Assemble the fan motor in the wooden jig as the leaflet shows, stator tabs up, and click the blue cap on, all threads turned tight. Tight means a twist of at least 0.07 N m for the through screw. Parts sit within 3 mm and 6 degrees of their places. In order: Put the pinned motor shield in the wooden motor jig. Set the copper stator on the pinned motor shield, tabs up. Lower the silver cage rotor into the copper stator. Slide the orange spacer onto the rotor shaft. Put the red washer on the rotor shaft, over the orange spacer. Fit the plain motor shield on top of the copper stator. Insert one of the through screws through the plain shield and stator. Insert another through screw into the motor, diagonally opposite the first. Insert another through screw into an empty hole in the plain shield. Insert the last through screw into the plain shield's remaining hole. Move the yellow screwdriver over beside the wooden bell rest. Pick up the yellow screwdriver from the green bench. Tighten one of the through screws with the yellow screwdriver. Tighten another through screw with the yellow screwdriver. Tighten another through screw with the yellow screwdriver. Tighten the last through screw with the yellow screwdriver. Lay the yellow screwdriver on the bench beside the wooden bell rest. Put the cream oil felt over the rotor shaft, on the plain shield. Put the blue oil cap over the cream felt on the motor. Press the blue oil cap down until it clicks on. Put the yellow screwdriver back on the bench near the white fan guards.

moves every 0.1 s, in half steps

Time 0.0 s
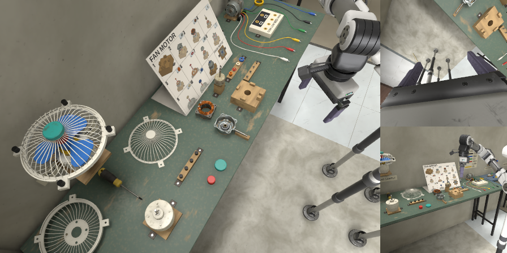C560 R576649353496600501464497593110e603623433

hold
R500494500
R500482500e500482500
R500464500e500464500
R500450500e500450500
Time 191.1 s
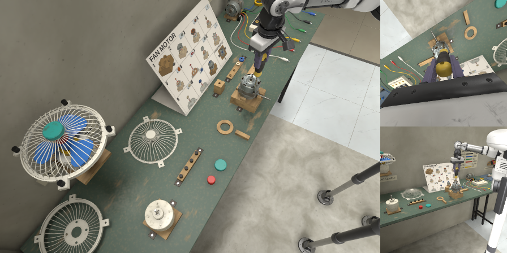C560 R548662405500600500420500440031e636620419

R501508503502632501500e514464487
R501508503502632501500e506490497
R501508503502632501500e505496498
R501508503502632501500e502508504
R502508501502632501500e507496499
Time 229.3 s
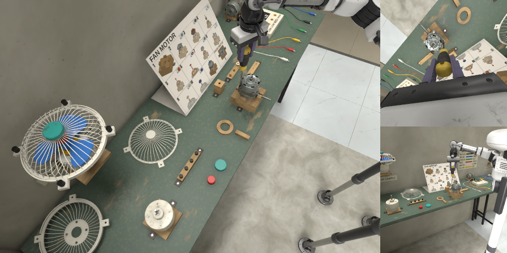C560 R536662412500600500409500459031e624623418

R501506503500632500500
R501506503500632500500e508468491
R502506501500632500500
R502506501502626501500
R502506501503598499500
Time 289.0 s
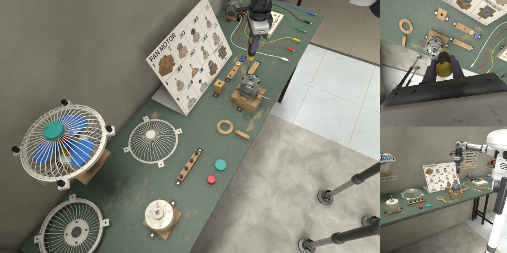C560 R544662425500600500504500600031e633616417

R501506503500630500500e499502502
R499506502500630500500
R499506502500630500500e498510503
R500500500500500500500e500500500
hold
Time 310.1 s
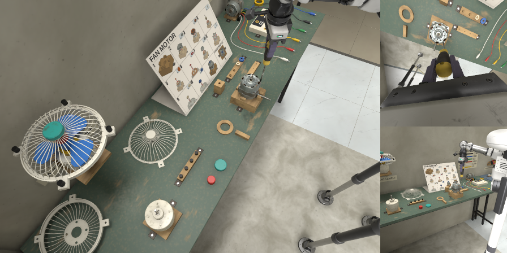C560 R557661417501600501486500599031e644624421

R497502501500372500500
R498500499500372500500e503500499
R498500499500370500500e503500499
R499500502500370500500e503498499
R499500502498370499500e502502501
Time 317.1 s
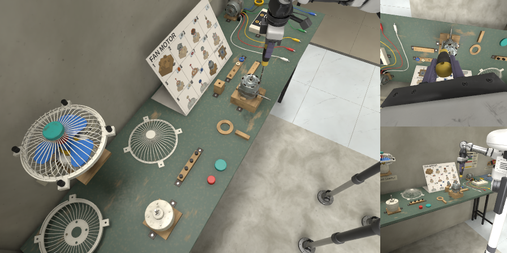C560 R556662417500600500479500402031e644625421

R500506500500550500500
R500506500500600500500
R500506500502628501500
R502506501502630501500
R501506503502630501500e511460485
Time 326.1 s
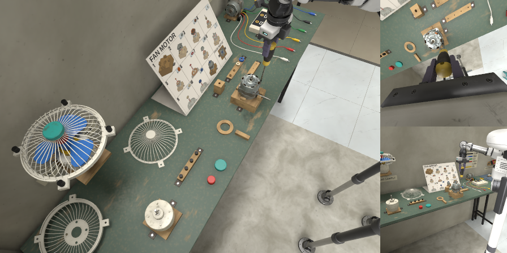C560 R557662417501600500561499579031e644623421

R500502500500372500500e503498499
R501500503500370500500
R499500502498370499500e503496499
R498500499499370497500
R498500499501372498500e499506502
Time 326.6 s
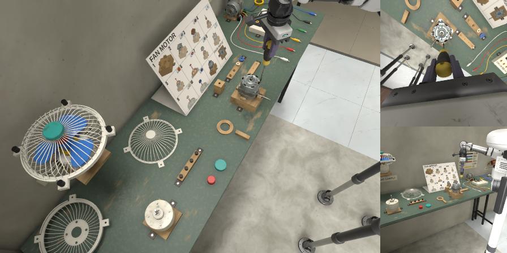C560 R557662417501600501456500590031e644623421

R500502500500372500500e503500499
R499500502500372500500
R499500502500370500500e503498499
R497500501500370500500e503496499
R499500502500372500500
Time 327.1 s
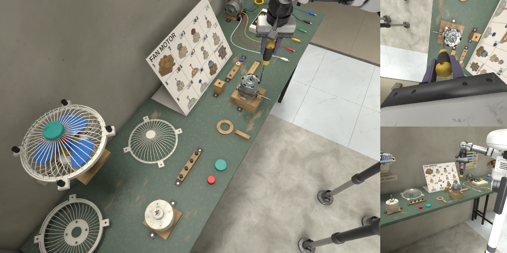C560 R556662418500600500400500500031e645624421

R498500499500372500500e503498499
R498500499500370500500e500500500
R498502499500370500500
R500506500499370497500e500500500
R501508498499380497500
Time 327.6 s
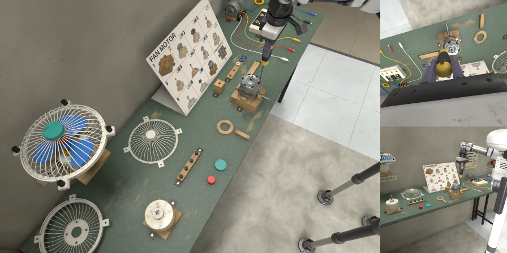C560 R556662417500600500456500410031e644625421

R500508500500422500500
R500504500500466500500
hold
hold
R500504500502550501500
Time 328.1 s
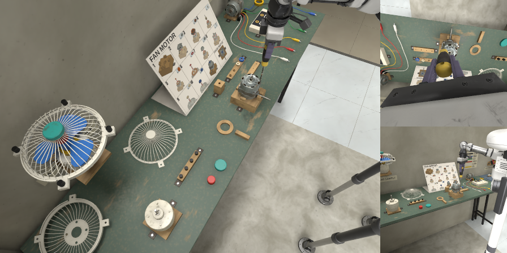C560 R556662417500600500478500403031e644626421

R500506500502600501500e509472492
R499506502501628503500
R499506502499632502500
R499506502500632500500
R499506502502632501500
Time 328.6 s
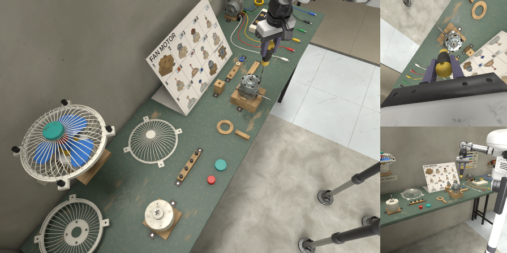C560 R556662417500600500404500473031e646618419

R501506503502632501500e506484494
R501506503502632501500
R501506503502632501500e499504502
R502506501502632501500
R502506501502632501500e501506503
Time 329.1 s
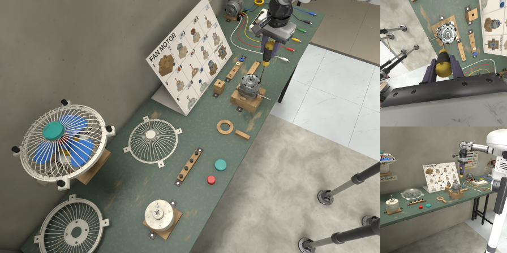C560 R557662417500600500433500574031e646615418

R502506501502632501500e500498500
R499506502503632499500e496508502
R501506503501632498500e498500499
R501506503501632498500e498500499
R502506501502632501500e500498500
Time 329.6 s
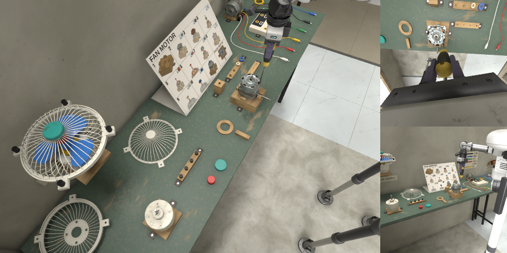C560 R556662417500600500537500593031e646615418

R502506501503632499500e501494498
R502506501501626498500e499502502
R502506501501600498500
R500500500500482500500e500500500
hold
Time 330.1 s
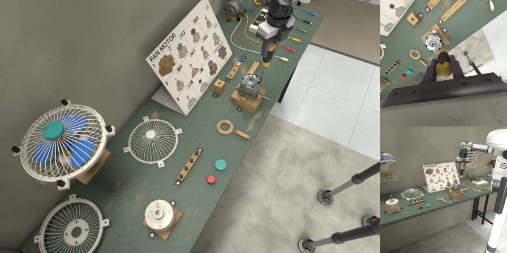C560 R557662417500600500577500564031e647615418

hold
hold
hold
R500504500500520500500
R500506500500542500500e499504502
R500506500500562500500e500512504
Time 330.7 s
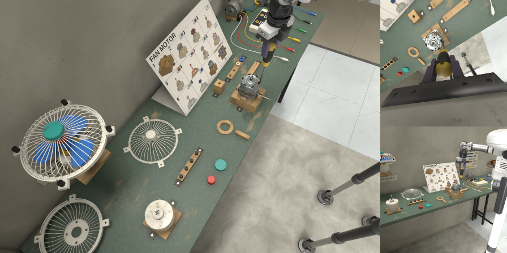C560 R557663417500600500582500557031e647615418

R499506502500568500500
R499506502500550500500
hold
R500506500500506500500
hold
hold
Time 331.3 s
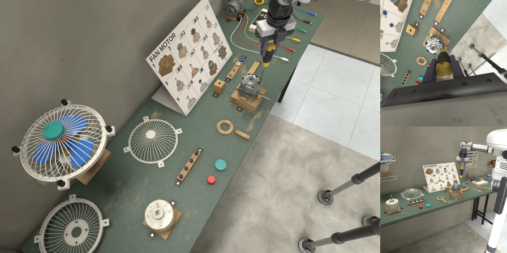C560 R556663417500600500596500528031e646615418

R500504500500494500506
R500500500500488500500
R500492500500488500500
R500480500
R500458500500496500500
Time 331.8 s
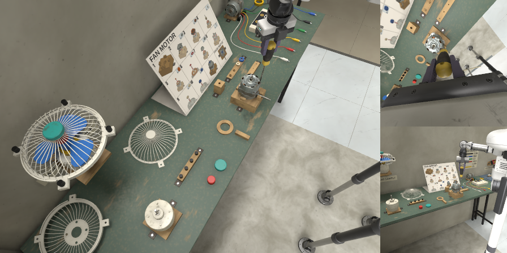C560 R556660417500600500594500534031e646615418

R500440500500492500500
R494418499500490500500
R483408493500490500500
R454428472502490501500
R428464452505490503500
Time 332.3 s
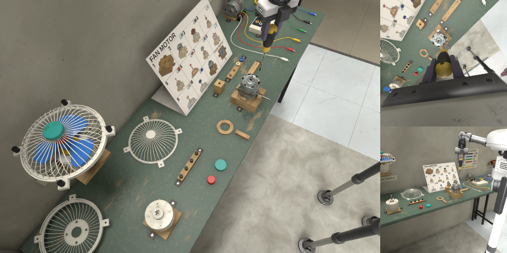C560 R551642414499600501591501542031e641607414

R418494433513488510500e436506496
R426508424520488518500e450520504
R437528416524488523500e462534511
R443546415526488524500e463536509
R449566416526486524500e467532506
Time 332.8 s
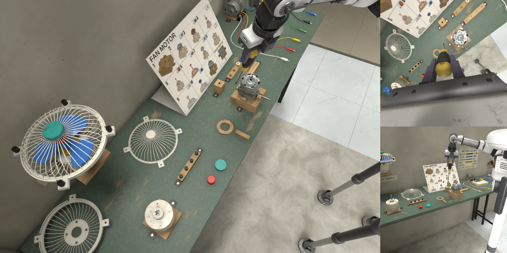C560 R534648394483597519585505552031e627612414

R455578417527486525500e457544508
R459586417530488524500e451542505
R459592417530488524500
R457594421530488524500
R457596421530490524500
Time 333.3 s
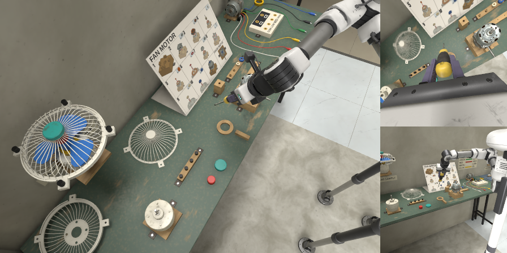C560 R523671374461583540578507562031e614619413

R457602425531490522500
R460606432532490520500
R471606449530492519500
R484602463529492518500
R497596477527494517500e431536456
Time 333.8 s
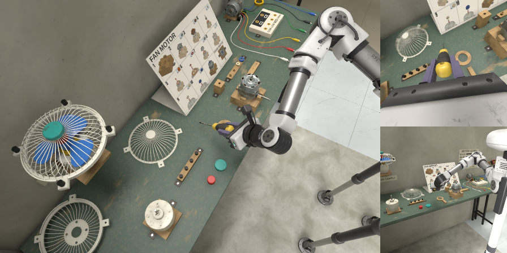C560 R515697361445562556573502569031e591626402

R504584484526494515500e440534457
R507564488e458532469
R511548488505500503500e475532484
R513542489
R514548487498500499506
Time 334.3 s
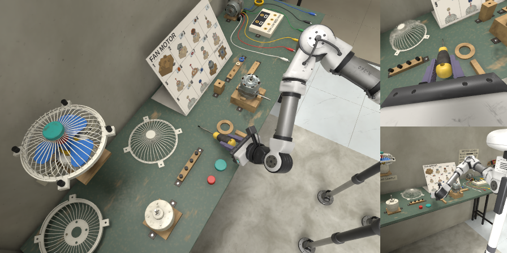C560 R518712357440552561571500570032e581634395

R511550488
R510548490
R509544492
R507540492
R505530496
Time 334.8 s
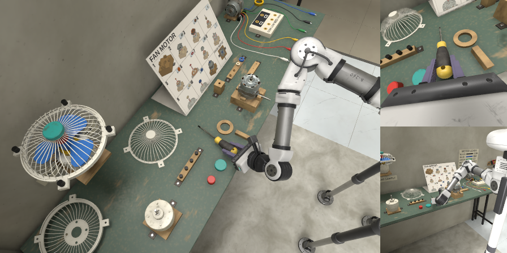C560 R520723355440552561571500570032e578643393

R501520498
hold
R500504500
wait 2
R500500500498500499514
hold
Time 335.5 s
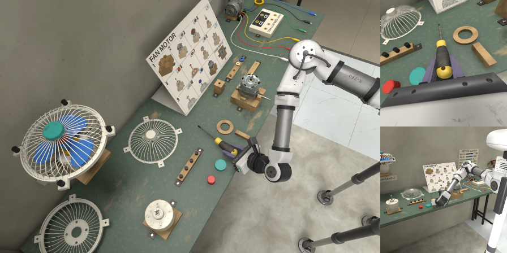C560 R520724355440552560571500570032e577645392

hold
hold
hold
hold
hold
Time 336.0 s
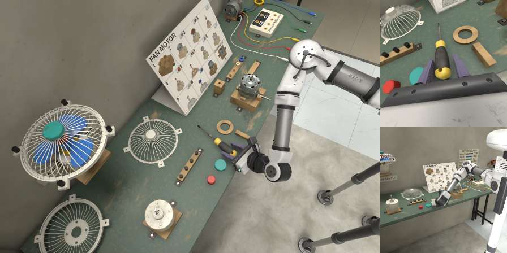C560 R520724355440553560571500570046e577645393

hold
R506476494
R511448488e502464497
R512416486
R509398492
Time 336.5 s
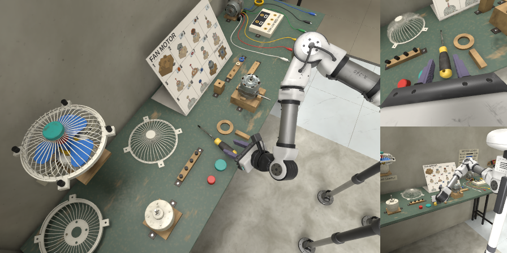C560 R522713353440553560571500570046e578639393

R506390497
R503388506501500498486
R504396525
R507408548499500497500
R514438577496500495500
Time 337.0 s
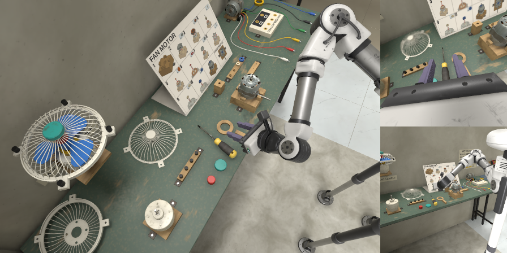C560 R524687359441555560571500570036e589622399

R516466598494500494500e609494575
R518490611492500493500e614514574
R519500612492500493500
R519502612494500494500
R520502610494500494500
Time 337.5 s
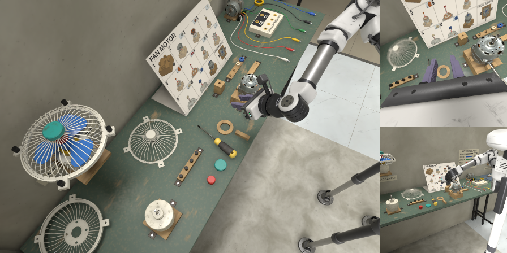C560 R528685386444561556571500570032e617621415

R519502612493500492500
R519502612493500492500e600518527
R518502611494500494500e596532525
R519502609492500493500e587528517
R519502612492500493500
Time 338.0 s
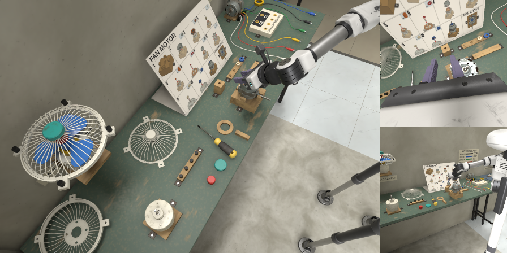C560 R533685414449569552571500571032e642626421

R519502612493500492500
R519502612495500493500
R519502612494500494500
R519502612492500493500
R520504610492500493500e524500498
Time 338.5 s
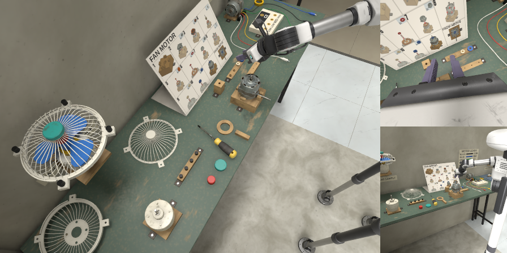C560 R538686442453575547571500571032e654628422

R519512609495500493500
R519526605495500493500
R516556582494500494500
R510584556
R505606528
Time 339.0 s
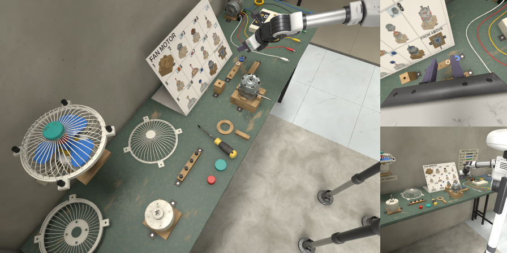C560 R542699463456579543570500571032e655634423

R501608510500500500500
R500592500
R499568497
R499538497
hold
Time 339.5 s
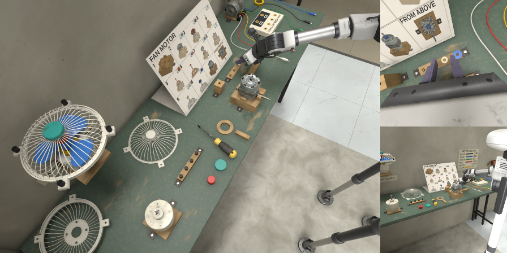C560 R542717464456579544570500571032e654646424

hold
hold
hold
R493510508
R488522514
R489532512
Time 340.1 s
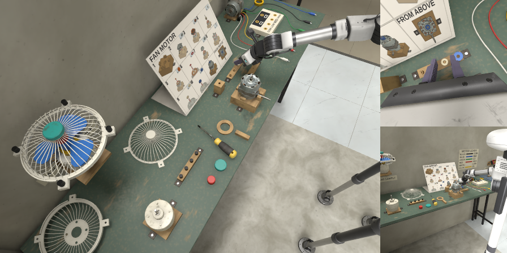C560 R540719465456579544571500571032e652648425

R493528508e490514501
R497518501e493506501
Re499500502
R500502500
R501498503500500500497
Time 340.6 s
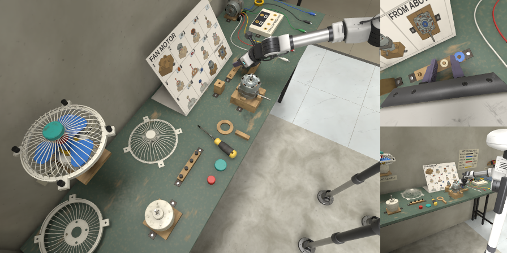C560 R540723466456579544571500571032e651650425

hold
R500500500
hold
hold
R500500500500500500497
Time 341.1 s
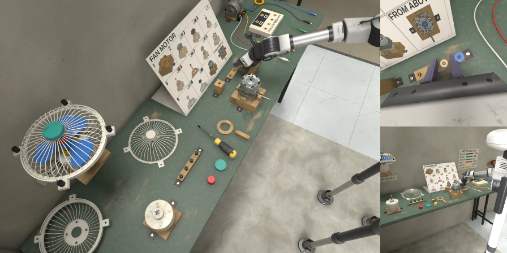C560 R540723466456579544570500571026e651650425

hold
R500500500500500500497
hold
R500500500500500500497
hold
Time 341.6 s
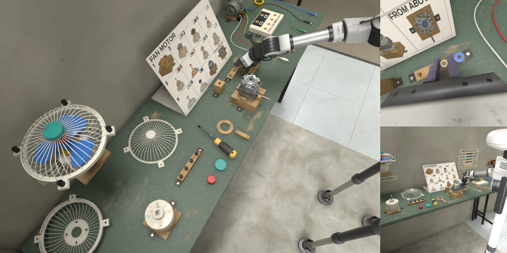C560 R540723466456579544570500571018e651650425

R500500500500500500497
hold
R500500500500500500497
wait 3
R500500500500500500497
hold
hold
R501478498
R502452492
R501424482500498500500
R502410471500496500500
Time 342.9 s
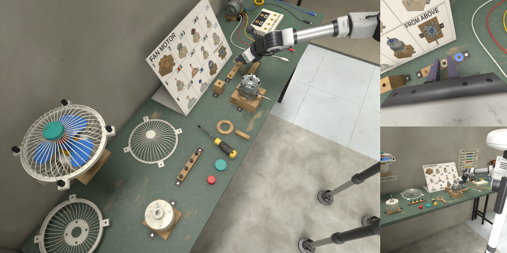C560 R540712463456579543570500572018e652645424

R504402465500494500500e518434492
R504402461500494500500
R505408450498494499500
R505416438498492499500
R507434423500490500500
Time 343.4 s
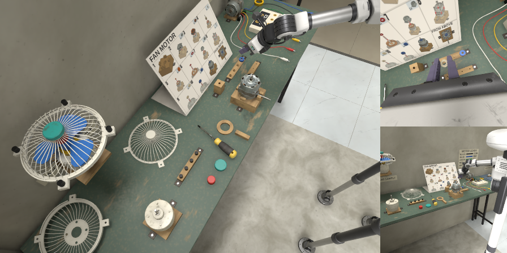C560 R541689451453579540565500576018e657630422

R507452410500488500500
R509470399500488500500
R509480395500486500500
R509490395500486500500
R509492402498486499500e507480492
